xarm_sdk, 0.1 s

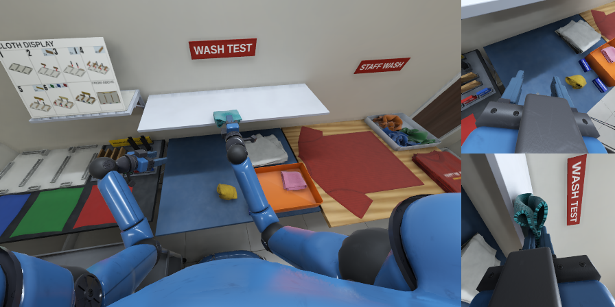R 672 -61 1203, 100 3 -7, 7 0 100, 11. L 565 279 1095, 61 -48 -62, -62 -79 0, 58. Base. Head -6 52. Camera 105 -8 1671, 61 -7 -79, -11 -99 0
right.set_servo_cartesian([671.6, -61.5, 1203.1, 94.3, -0.1, 92.0])
right.set_gripper_position(104)
left.set_servo_cartesian([565.3, 278.5, 1095.1, 179.8, -51.4, -38.0])
left.set_gripper_position(524)
base.move(0.0, 0.0, 0.0)
head.move(-6.1, 51.9)

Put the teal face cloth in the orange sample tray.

right.set_servo_cartesian([651.4, -67.8, 1219.1, 94.6, -0.1, 91.4])
right.set_gripper_position(52)
left.set_servo_cartesian([565.0, 278.4, 1095.3, 179.8, -51.4, -38.0])
base.move(0.0, 0.2, 0.0)
head.move(-6.0, 52.0)
